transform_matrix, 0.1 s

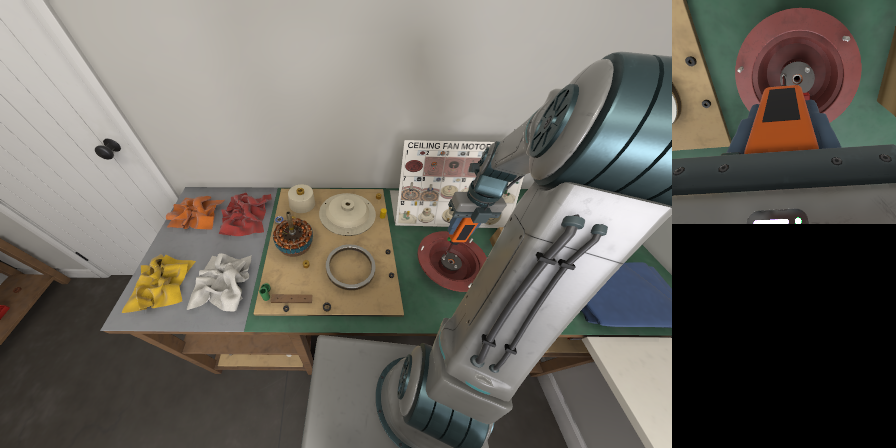R 458 -140 184, 0 0 -100, 9 -100 0, 42. Base. Camera -1 159 717, 64 7 -77, 10 -99 0
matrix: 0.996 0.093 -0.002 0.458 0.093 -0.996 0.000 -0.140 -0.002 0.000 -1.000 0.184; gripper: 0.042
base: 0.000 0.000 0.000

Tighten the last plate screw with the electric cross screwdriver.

matrix: 0.997 0.083 -0.001 0.458 0.083 -0.997 0.000 -0.141 -0.001 0.000 -1.000 0.181; gripper: 0.032
